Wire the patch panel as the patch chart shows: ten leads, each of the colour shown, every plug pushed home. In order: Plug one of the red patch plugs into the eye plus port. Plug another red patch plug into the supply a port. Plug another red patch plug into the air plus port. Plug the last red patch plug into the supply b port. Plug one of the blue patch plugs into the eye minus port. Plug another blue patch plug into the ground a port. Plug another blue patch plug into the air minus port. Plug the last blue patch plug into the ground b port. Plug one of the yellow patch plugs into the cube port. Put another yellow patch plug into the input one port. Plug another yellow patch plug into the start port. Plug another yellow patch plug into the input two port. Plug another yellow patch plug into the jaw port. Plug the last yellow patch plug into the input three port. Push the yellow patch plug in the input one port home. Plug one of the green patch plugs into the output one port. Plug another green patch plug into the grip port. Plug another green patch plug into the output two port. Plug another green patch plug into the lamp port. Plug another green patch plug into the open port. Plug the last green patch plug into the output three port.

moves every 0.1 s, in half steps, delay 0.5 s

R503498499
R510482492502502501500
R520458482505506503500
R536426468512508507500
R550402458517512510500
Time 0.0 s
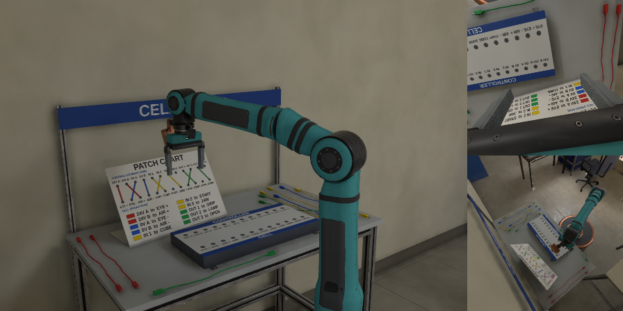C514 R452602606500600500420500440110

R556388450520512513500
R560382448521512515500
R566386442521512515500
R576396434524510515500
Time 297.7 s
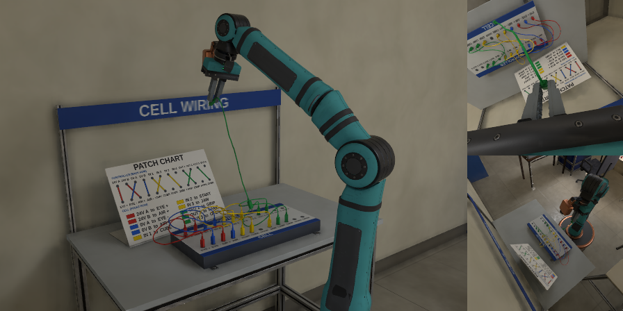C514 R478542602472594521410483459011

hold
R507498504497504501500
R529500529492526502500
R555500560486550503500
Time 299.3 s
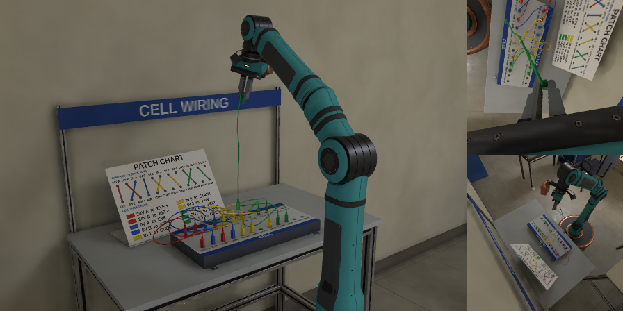C514 R507544636480596520421472555011

R605504616486572531500
R607510615485570533500
R610518612485566533500
R609526609486562534500
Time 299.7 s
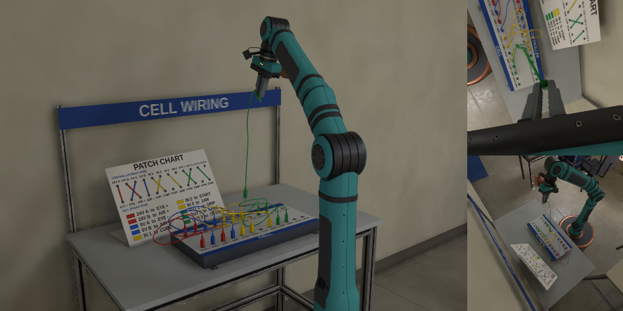C514 R522544654476595521458470586011

R609536605487558532500
R612544600487554532500
R612550597489550533500
R611552594491548534500
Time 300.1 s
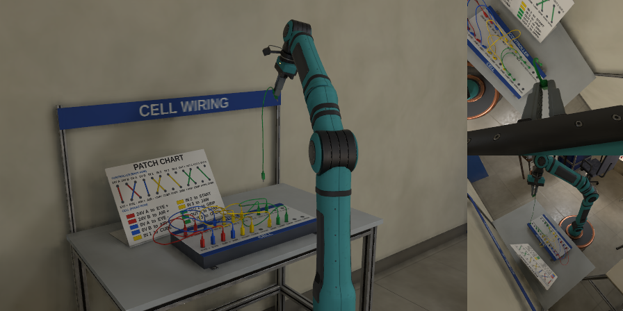C514 R540546674467591523501475597011

R610554591492544532500
R606552587495538532500
R596548578498528527500
R577540562499520521500
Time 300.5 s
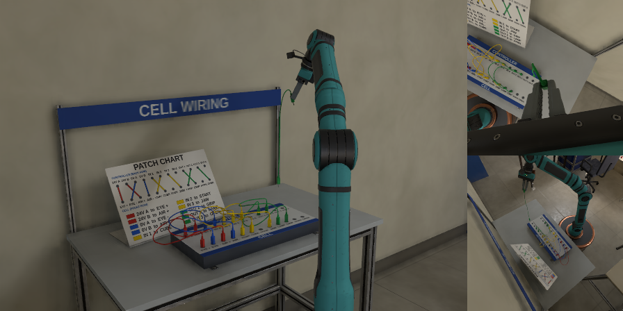C514 R558554692457586528534486593011

R550524538500512512500
hold
hold
hold
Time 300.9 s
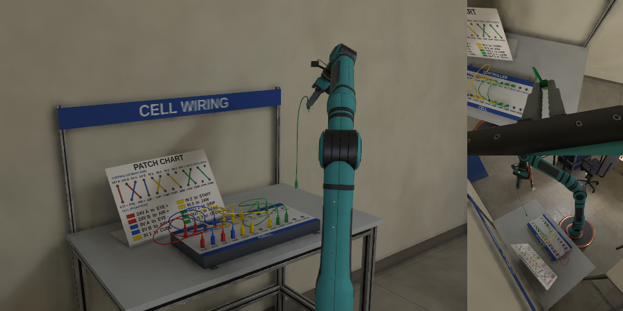C514 R574562705450579534553497585011

hold
hold
hold
R499496494
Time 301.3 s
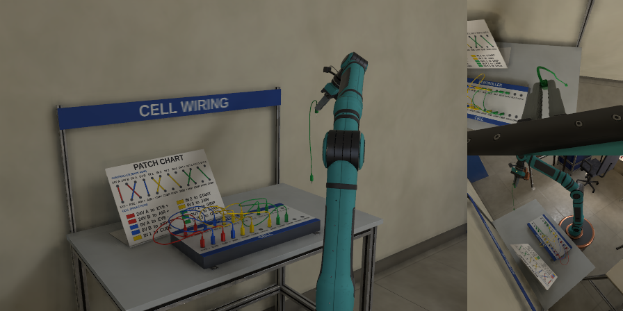C514 R580566710448577537558500582011

hold
hold
hold
hold
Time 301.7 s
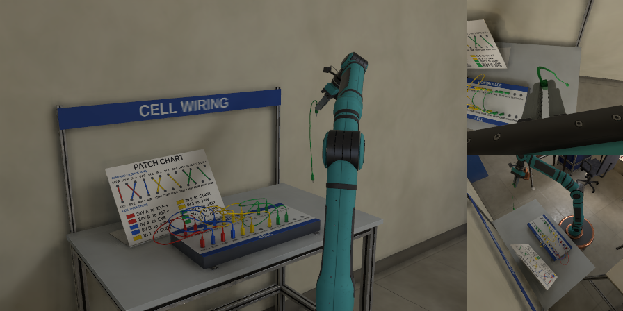C514 R580566710448577537558500582011

hold
hold
hold
hold
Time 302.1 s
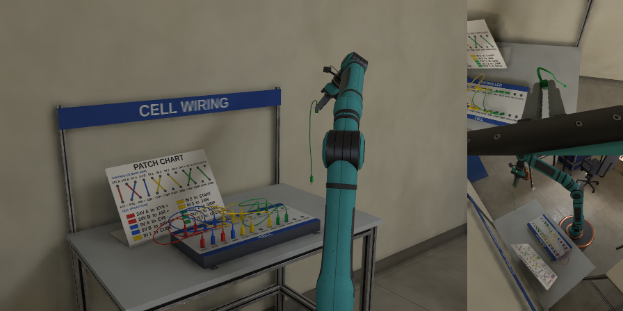C514 R580566710448577537558500582011

hold
hold
hold
hold
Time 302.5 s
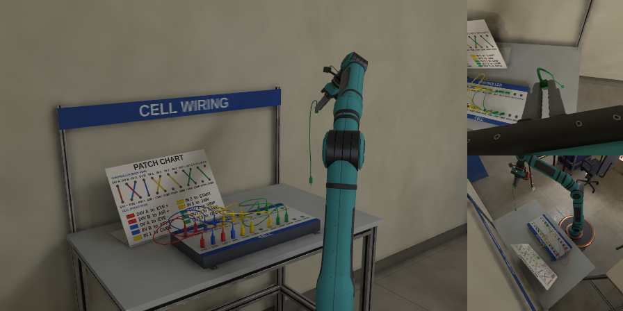C514 R580566710448577537558500582011

hold
hold
hold
hold
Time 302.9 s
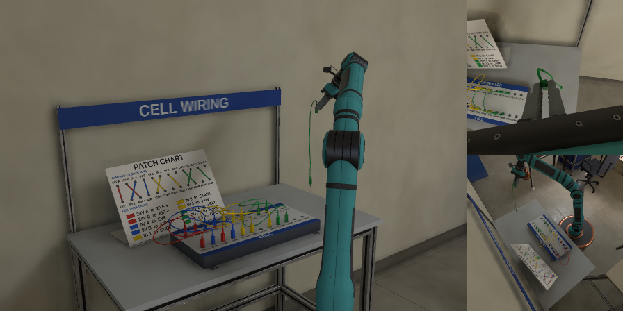C514 R580566710448577537558500582011

hold
hold
hold
hold
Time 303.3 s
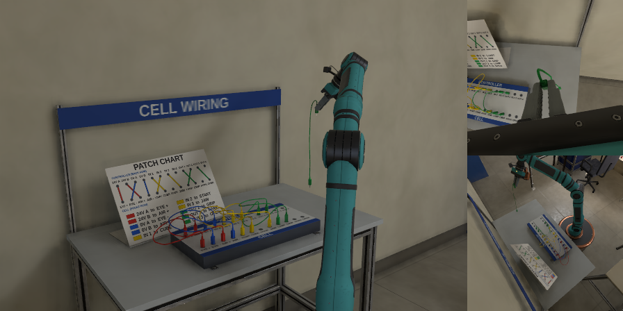C514 R580566710448577537558500582011

R498528508501500503500
R497562520
R493602526
R490626520502500501500
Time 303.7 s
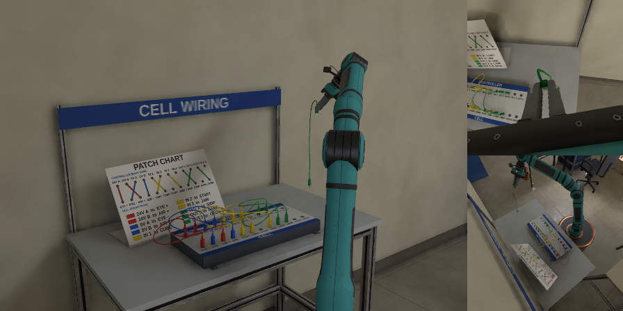C514 R580566710448577537558500582011

R479632485
R469628443501498498500
R459616409499496497500
R456608393498496496500
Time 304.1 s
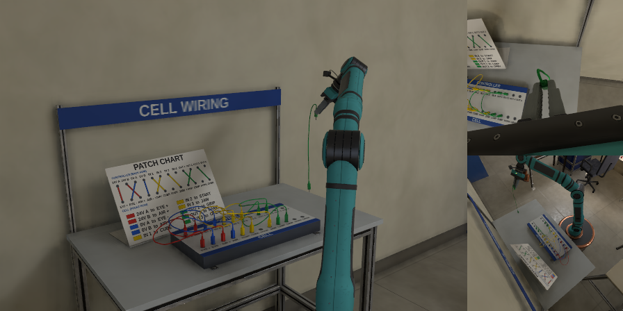C514 R579577714446576537557501582011

R454606387497496498500
R454608387497496498500
R454608387498496499500
R454604387498496499500
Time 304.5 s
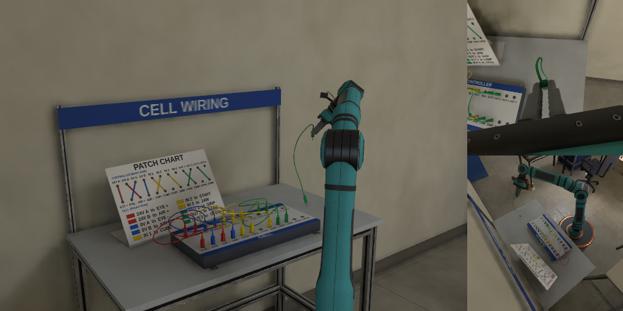C514 R575596708446575537557500582011

R453598382
R453590377500498500500
R461590373501500498500
R475592377501502498500
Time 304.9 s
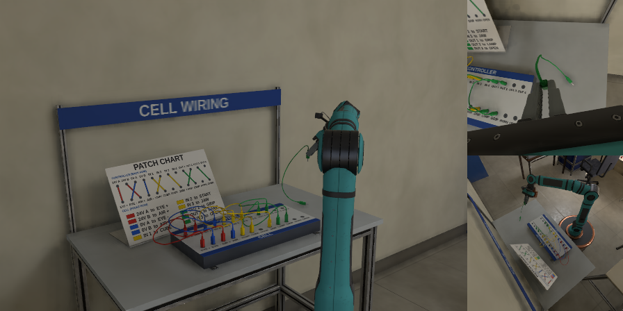C514 R568615689446576535555500584011

R486594397499504497500
R496594422498506499500
R500582451498506499500
R502566471
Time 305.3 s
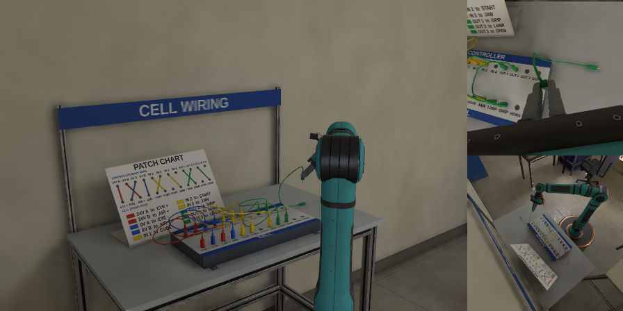C514 R559634667445576535554500584011

R502540485
hold
hold
hold
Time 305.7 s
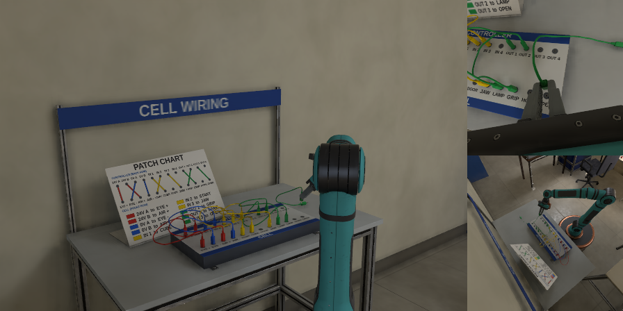C514 R559649654447576536557500582011

hold
hold
R500506500
R502514501
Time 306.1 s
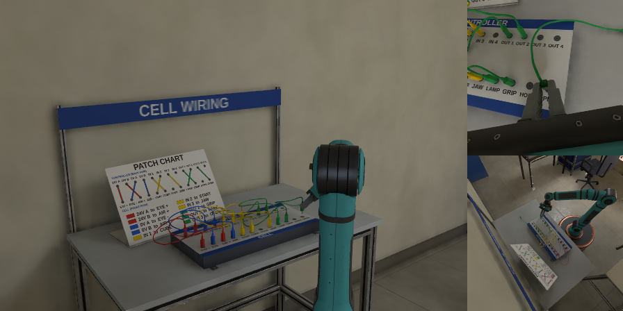C514 R559653653447577537557500582011

R502518501
R501516498
R501514498
R499512497
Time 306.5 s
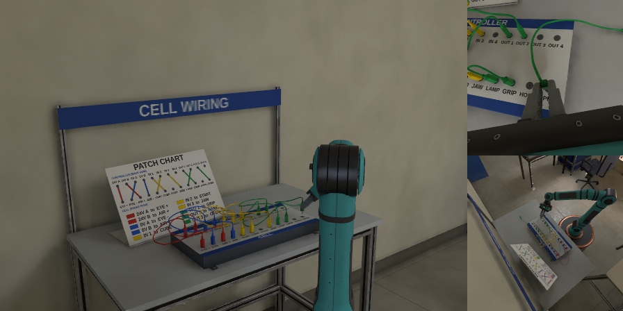C514 R559653653447577537557500582011

hold
hold
hold
hold
